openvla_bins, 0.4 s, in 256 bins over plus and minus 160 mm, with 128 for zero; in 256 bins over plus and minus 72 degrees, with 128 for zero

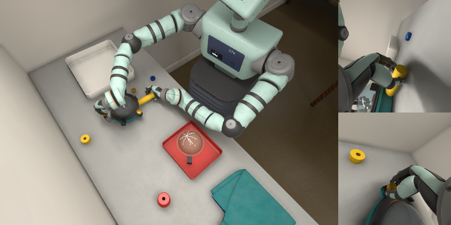R -312 4 1014, -1 48 88, -92 -35 18, 20, tips 13 22 105, 18 55 106, 3 55 106. L -102 -87 1136, -54 41 73, 56 83 -5, 25, tips 15 -20 104, 20 -58 105, 6 -58 105. Base. Camera 979, 1 -48 -88

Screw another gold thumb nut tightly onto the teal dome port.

128 128 128 128 95 67 85 128 122 128 128 133 128 128 133 128 128 128 128 128 128 128 33 128 128 128 128 128 128 128 128 128 128 128 128
